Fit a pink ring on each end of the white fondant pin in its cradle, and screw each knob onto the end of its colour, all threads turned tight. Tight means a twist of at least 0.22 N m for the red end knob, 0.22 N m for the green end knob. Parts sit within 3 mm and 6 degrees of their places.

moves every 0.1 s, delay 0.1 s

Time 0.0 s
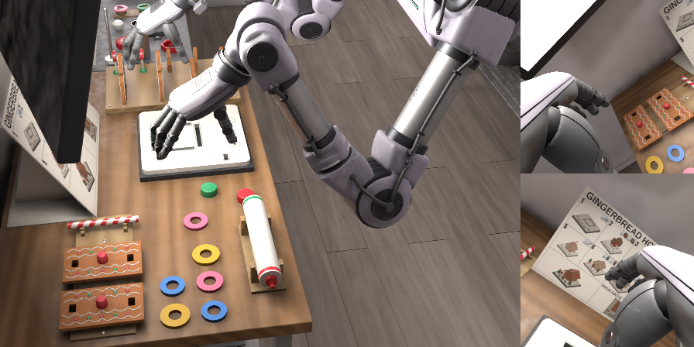C538 R444694600500600500401500485096t515488623i526605624m505606625r484606622l460602603e528687640 L472673495500600500599500515096t515512623i526395624m505394625r484394622l460398603e545686477

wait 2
Lr501511501l500502501
Lr504542494l505524507
Lr505563467l511553495
Lr503550447l512560467
Lr501522457l507538454
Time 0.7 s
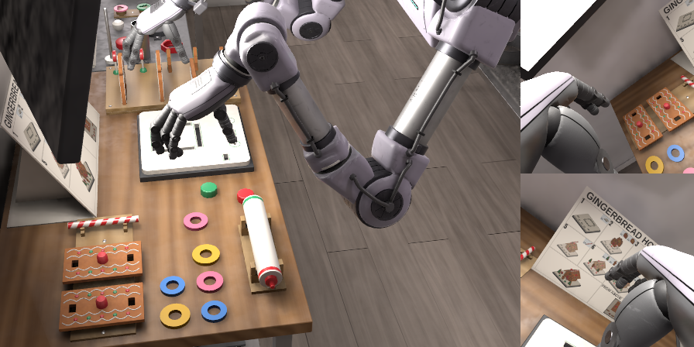C538 R444694600500600500401500485096t515488623i526605624m505606625r484606622l460602603e528687640 L472673495500600500599500515096t515512623i526395624m505394625r488438613l466425610e545686477

Lr500504479l501510466
Lr500501493l499498485
Lr500500495l500499494
Ll500500496
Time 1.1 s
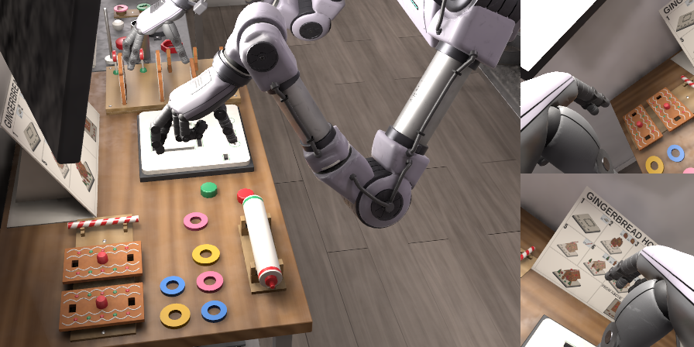C538 R444694600500600500401500485096t515488623i526605624m505606625r484606622l460602603e528687640 L472673495500600500599500515096t515512623i526395624m505394625r489461569l473462563e545686477

Rr501490501l500498501
Rr504458494l505476507
Rr505437467l511447495
Rr503449447l512440467
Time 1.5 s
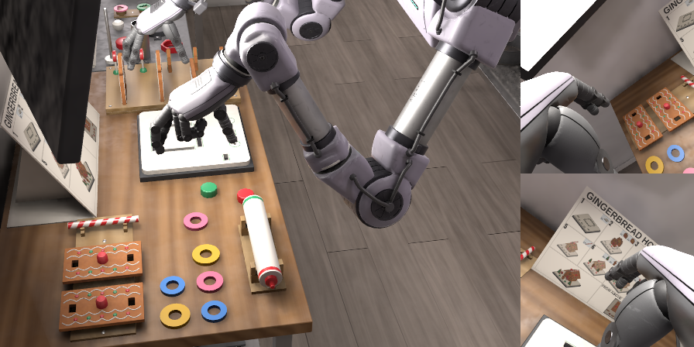C538 R444694600500600500401500485096t515488623i526605624m505606625r485590623l462595606e528687640 L472673495500600500599500515096t515512623i526395624m505394625r489460566l473462559e545686477

Rr501478457l507462454
Rr500496479l501490466
Rr500499493l499502485
Rr500500495l500501494
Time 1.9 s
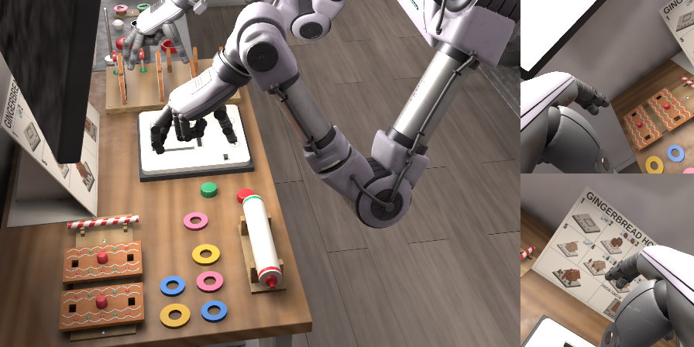C538 R444694600500600500401500485096t515488623i526605624m505606625r489539570l473537564e528687640 L472673495500600500599500515096t515512623i526395624m505394625r489460566l473462559e545686477

Rl500500496 B500500496
B499499486
B499497472
B498496459
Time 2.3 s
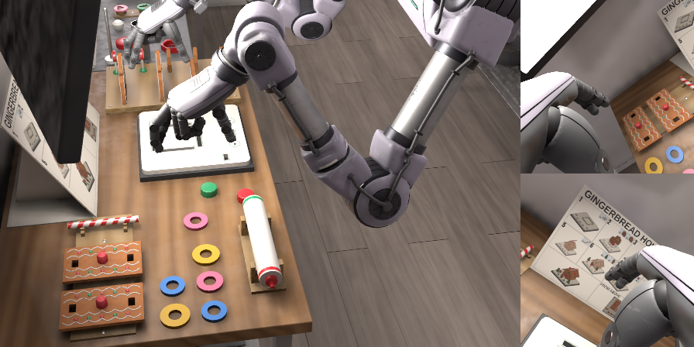C538 R445694602500600499401499487096t515488623i526605624m505606625r489540566l473538560e529687641 L471673497500600500599500513096t515512623i526395624m505394625r489460566l473462559e543686477

B498496447
B497495438
B497494430
B496494427
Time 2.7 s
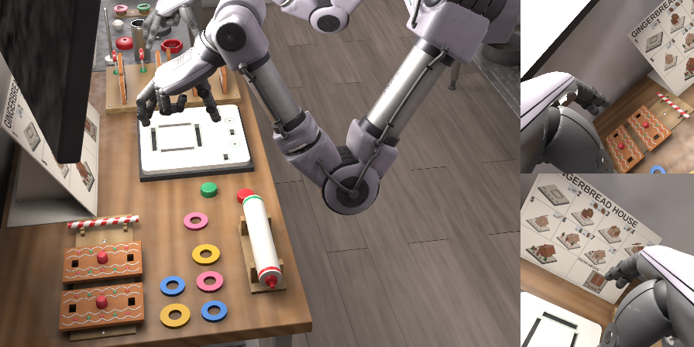C538 R453694625499600499400499502096t515488623i526605624m505606625r489540566l473538559e543687651 L464673517500600500600500498096t515512623i526395624m505394625r489460566l473462559e532686486

B496494425
B497494427
B497494432
B497495438
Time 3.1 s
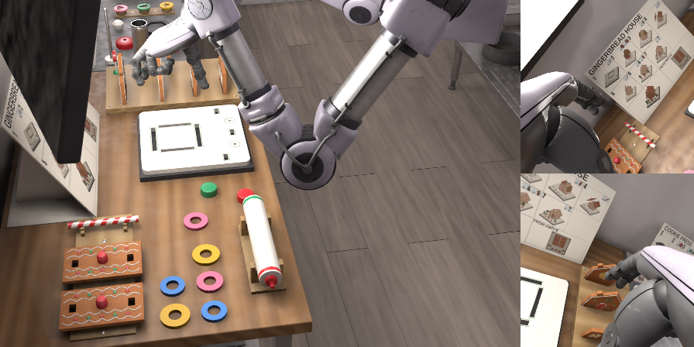C538 R472694656499600499403500524096t515488623i526605624m505606625r489540566l473538559e565687661 L458674548500600500597500476096t515512623i526395624m505394625r489460566l473462559e518686503

B497496447
B498496458
B499497471
B500499484
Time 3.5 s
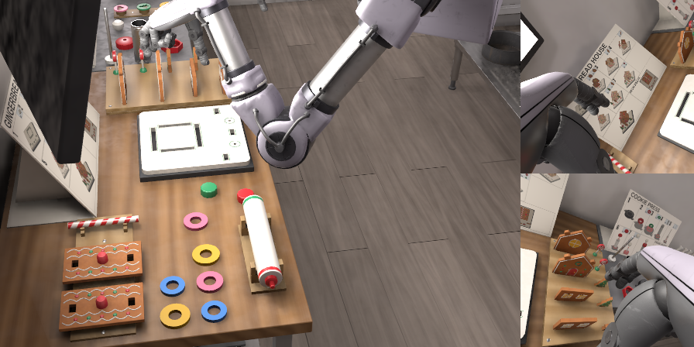C538 R490694675499600500408499539096t515488623i526605624m505606625r489540566l473538559e582687664 L459673571500600500592500461096t515512623i526395624m505394625r489460566l473462559e510686517

hold
hold
hold
hold
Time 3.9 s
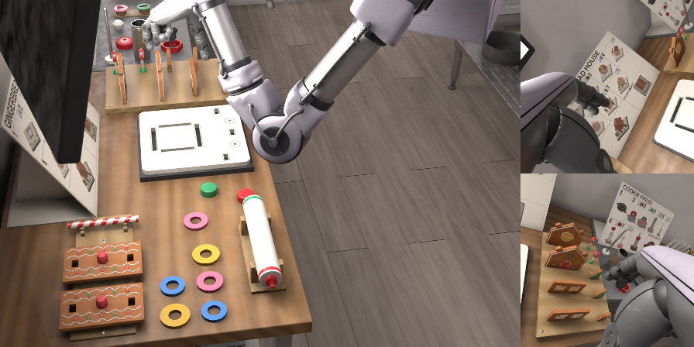C538 R493694678499600500409499542096t515488623i526605624m505606625r489540566l473538559e585687665 L459673574500600500591500458096t515512623i526395624m505394625r489460566l473462559e509686519

R498503495492499506500t500502501i500499501m500498500 L500508498508499495500t500498501i500501501m500502500
R496506490483499512500t500505501i500495501m500495500 L500515496516497488500t500495501i500505501m500505500
R497507485476500514500t500508501i499492501m500492500 L502521491520494482500t500492501i499508501m500508500
R497506483473501515500t500509501i499491500m500490500 L503523489522490477500t500491501i499509500m500510500
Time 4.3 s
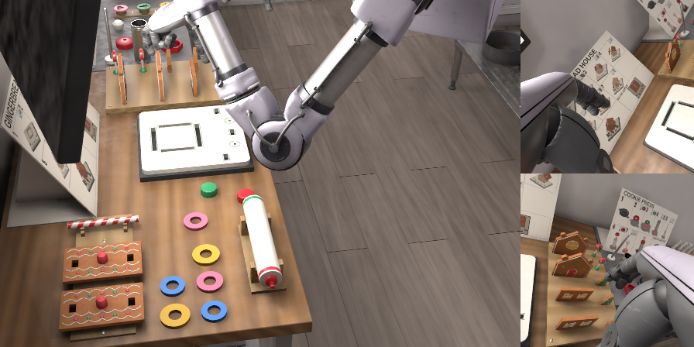C538 R491696675491599488409497541096t515490624i526602625m505604625r489540566l473538559e589687667 L459677574508599511591497460096t515510624i526398625m505396625r489460566l473462559e508685510

R498505483469503515500t500510500i500495499m500489500 L505524487523486472500t500490500i500505499m500511500
R501505483465505515500t500511500i500497498m500489500 L506524485524483468500t500489500i500503498m500511500
R505503485462509514500t500510500i500496499m500490500 L506524483525480465500t500490500i500504499m500506500
R510502489460512512500t500505500i499493500m500495500 L507523480525477463500t500495500i499507500m500505500
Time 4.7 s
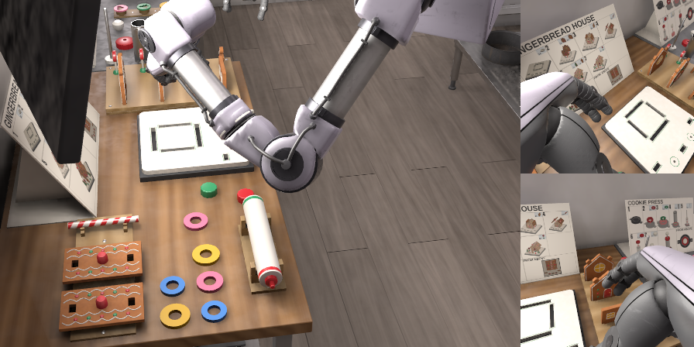C538 R490697666470580448411497546074t515503624i525592626m505591625r489540566l473538559e601687668 L462686570538580546592472472074t515497624i525408626m505409625r489460566l473462559e513681488

R514501494460513510500t500503500i500496500m500497500 L507521479524475463500t500497500i500504500m500504500
R518500499458515509500t500502500i500496500 L507522478524472461500t500498500i500504500
R522498503458515507500t500502500i500501500m500498500 L507521477522472462500t500497500i500500499m500501500
R525498506458515506500t500509500i500497500m500495500r500501498l500500498 L508521475522472462500t500490500i500504500m500504500r500500498l500500499
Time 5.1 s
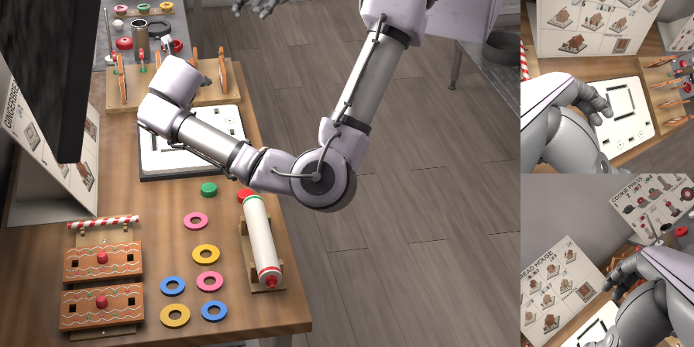C538 R494695662448534422421515559063t515508624i524586626m505585625r489540566l473538559e615690663 L465693563546531584572432486062t515492624i524414626m505415625r489460566l473462559e525677471

R527499508458515505500t499500500i500498500m500499500r500501500l500499500 L508520474522471462500t499500500i500501500m500501500r500499500l500501500
R528501508457515503500t500498500m500501500l500500501 L508519474522471462500t500502500r500500501
R528505509455515502500t500496500r500500501l500500501 L507518472522470462500t500505500r500500501l500500501
R527510508455514502500 L506516471522471463500m500499500
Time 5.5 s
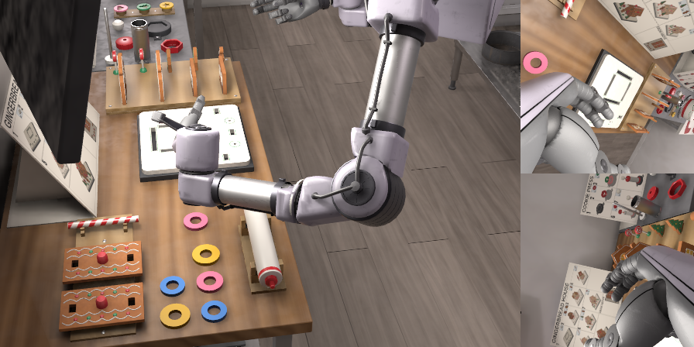C538 R505692666431482430432547556058t515511625i524584626m505583625r489541566l473537559e629691653 L467700553509483598530407481057t515488625i524416625m505417625r489460566l473463559e542675462

R526517508455515503500 L505514470522472463500
R525523508453517503500 L504514470523471462500
R521525506453518503500 L504513470523471464500
R519526506452519504500 L503513470523470463500
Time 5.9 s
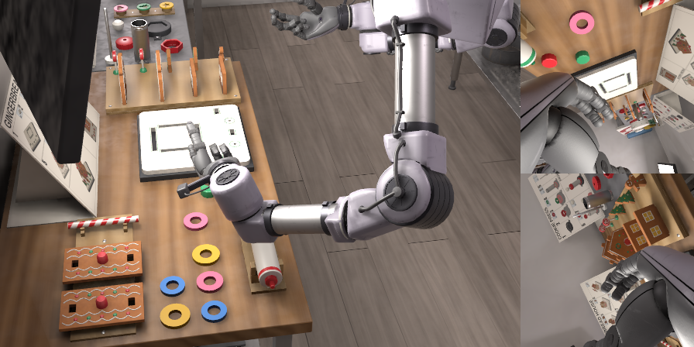C538 R516697671421446472439574529060t515510625i524584626m505584625r489541566l473538559e637692636 L467705539453465581490411455060t515491625i524416625m505416625r489460566l473462560e558673459

R517526506454520504500 L501514472523471464500
R514525506457520503500 L500513476522473466500
R508515504473513502500 L500508486513483479500
R502506502
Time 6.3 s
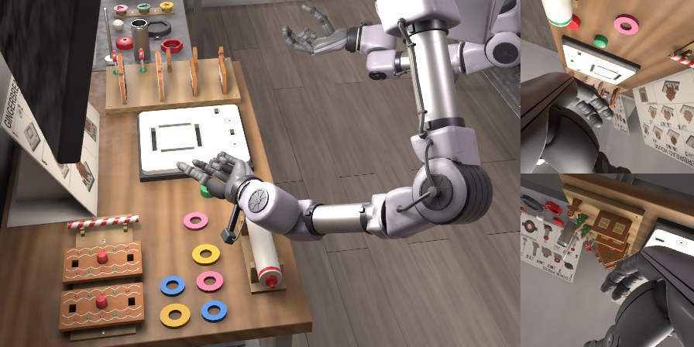C538 R523708676425443534438578494060t515510625i524584626m505584625r489541566l473538559e638693615 L466712525410482541476442422060t515491625i524416625m505416625r489460566l473462560e570670458

R499500501499501500500 L499500501501499500500
hold
hold
R500500500
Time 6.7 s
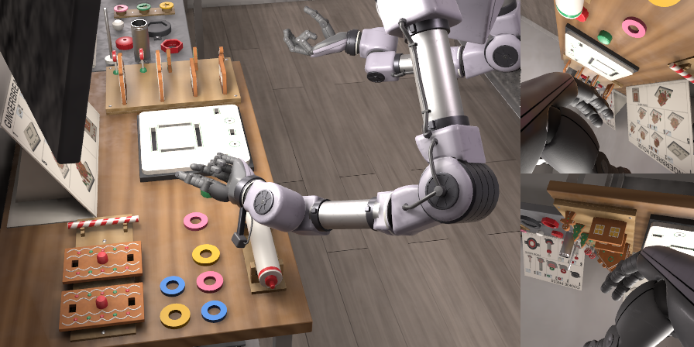C538 R524710677427446543437577489060t515510625i524584626m505584625r489541566l473538559e637693612 L466713524407487535477447418060t515491625i524416625m505416625r489460566l473462560e571670458

hold
L500499501
L499499500
L499499500
hold
